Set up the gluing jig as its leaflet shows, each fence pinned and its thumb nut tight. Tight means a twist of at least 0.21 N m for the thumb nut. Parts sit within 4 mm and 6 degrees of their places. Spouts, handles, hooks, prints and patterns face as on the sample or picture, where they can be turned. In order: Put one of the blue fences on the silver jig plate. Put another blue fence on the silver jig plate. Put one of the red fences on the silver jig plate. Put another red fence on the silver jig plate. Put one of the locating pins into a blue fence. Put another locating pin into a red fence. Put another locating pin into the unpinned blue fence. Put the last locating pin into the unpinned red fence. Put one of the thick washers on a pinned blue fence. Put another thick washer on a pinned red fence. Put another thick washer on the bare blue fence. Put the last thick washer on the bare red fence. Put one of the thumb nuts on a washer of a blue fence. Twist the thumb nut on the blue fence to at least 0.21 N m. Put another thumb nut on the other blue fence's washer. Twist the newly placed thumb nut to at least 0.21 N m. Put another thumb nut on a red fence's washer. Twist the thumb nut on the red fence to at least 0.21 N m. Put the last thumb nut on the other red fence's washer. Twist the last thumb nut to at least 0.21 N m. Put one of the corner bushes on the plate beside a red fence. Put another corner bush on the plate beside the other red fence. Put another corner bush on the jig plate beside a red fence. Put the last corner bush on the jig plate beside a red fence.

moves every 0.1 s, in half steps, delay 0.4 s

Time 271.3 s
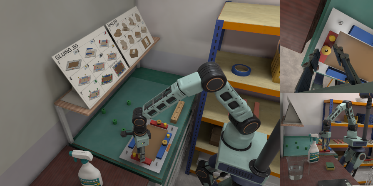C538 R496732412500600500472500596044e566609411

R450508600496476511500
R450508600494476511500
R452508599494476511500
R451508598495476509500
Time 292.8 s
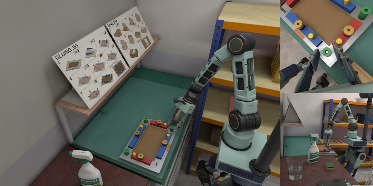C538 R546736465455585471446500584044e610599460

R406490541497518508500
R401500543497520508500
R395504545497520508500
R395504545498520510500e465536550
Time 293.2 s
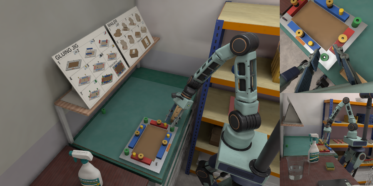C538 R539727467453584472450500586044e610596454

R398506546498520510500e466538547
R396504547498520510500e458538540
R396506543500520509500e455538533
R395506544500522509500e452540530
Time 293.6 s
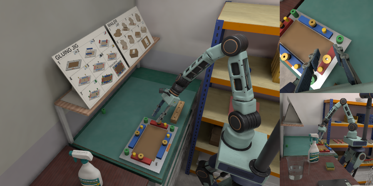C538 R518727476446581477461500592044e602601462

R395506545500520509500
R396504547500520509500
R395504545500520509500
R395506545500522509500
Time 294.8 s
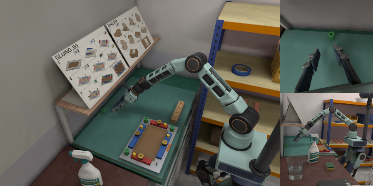C538 R451730504429570502503501600044e565629471

hold
hold
hold
R488518503
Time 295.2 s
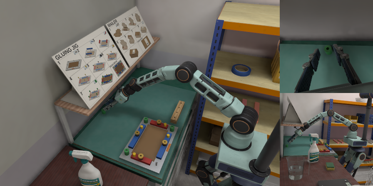C538 R437733510427568509512501599044e555640468

R478532505
R476538504
R481526502501500502500
R491514500
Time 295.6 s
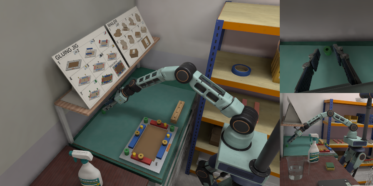C538 R437734510427567510513500599044e555640468

hold
hold
hold
R501500502500500500460
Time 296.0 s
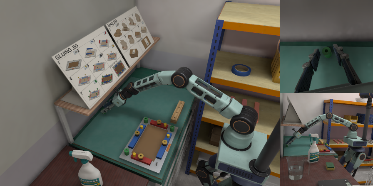C538 R432740511426567509513500599044e551648468

R500500500500500500460
R500500500500500500460
R500500500500500500468
hold
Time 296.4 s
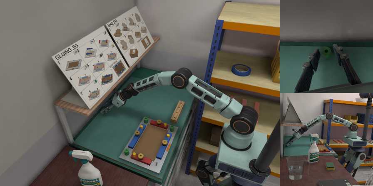C538 R432741511426567510513500599044e551649469

hold
hold
hold
R513488494500498500500
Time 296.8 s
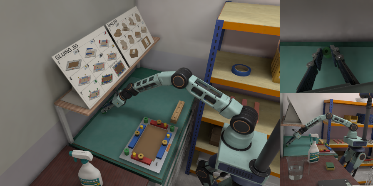C538 R432741511426567510513500599026e551649469

R526474484500494500500
R545468463500484500500
R560474441499474498500
R566476426499466498500
R568478416500462500500
R569482413500462500500
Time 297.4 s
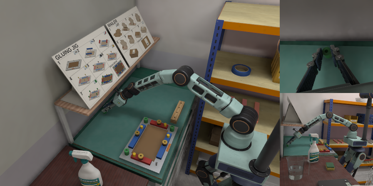C538 R435738509426567509511500599026e554644470

R569484413499460498500e550464515
R570484411497460499500e543468508
R568484411497460499500e536468497
R568482411499460498500e532468493
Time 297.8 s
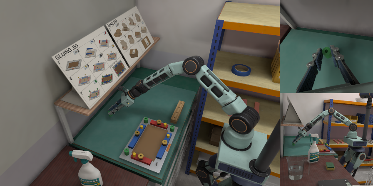C538 R448733495426567492489499599026e567633476

R568482411499460498500
R567482412499460498500
R568484411499460498500
R568482411499460498500
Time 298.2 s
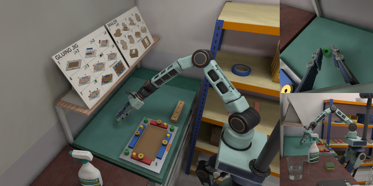C538 R463729476431567472462499592026e577625478

R568482410497460499500
R565482413499462498500
R565484413499462498500
R566482410499460498500
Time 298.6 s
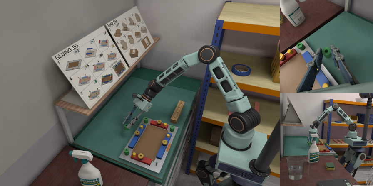C538 R478724457442567454437499578026e583618476

R565484413499460498500
R562488416499464498500
R558494418499466498500
R556502423499466498500e494498492
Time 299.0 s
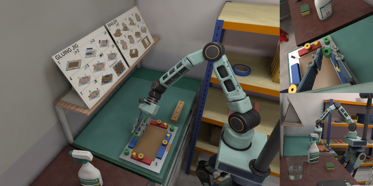C538 R493720438457567440418499557026e586612470

R549514431499470498500e487506499
R541528443498476501500
R532538453498480501500
R519540472500488500500
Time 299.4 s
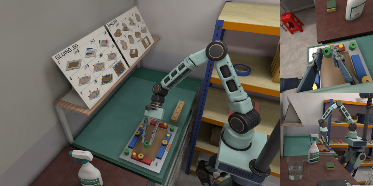C538 R506717420475567430406500533026e587608465

R509536490
R504520498500498500500
hold
hold
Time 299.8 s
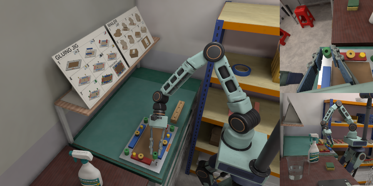C538 R516723407489567426401500514026e583611466

hold
R500506500500502500500
R500514500
R502516499500502500500
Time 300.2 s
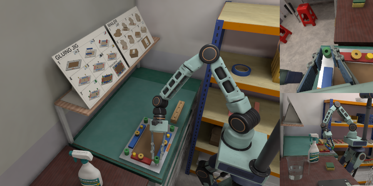C538 R517727406491567426401500512026e580614468

R500518500
R500524500
R498530501
R498526501
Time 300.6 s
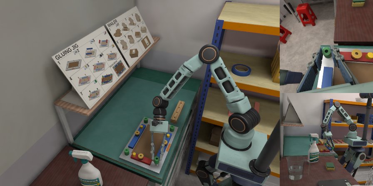C538 R517729405491567426401500512026e579614468

R500518500
hold
hold
R500506500501500497523
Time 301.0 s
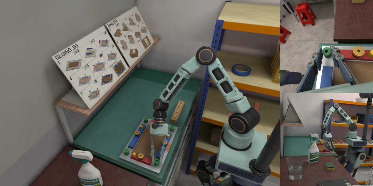C538 R517734405490567426401500513026e577618471

hold
hold
hold
hold
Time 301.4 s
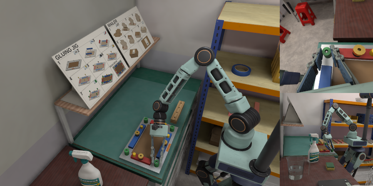C538 R517736405490567426401499513026e576619471

hold
hold
R501500502
hold
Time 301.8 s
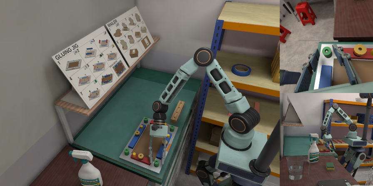C538 R517737405491567426401500513049e576620471

hold
hold
R498482501
R500460504
R506440524
